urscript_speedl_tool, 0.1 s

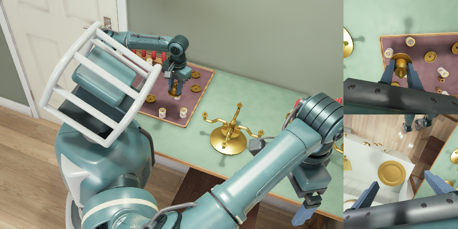R 247 567 356, 0 100 0, -20 0 98, 110. L 53 899 1028, -1 100 0, -79 -1 61, 29. Base. Camera 1040, 3 71 70, 100 -4 0

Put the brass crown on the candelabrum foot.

speedl(in_tool([0.000, 0.000, 0.000, 0.00, 0.00, 0.00]), a=5) # right
rq_move(0) # right
speedl(in_tool([0.013, -0.224, -0.059, -0.05, -0.08, -0.68]), a=5) # left
rq_move(254) # left
set_base([0.000, 0.000, 0.00])
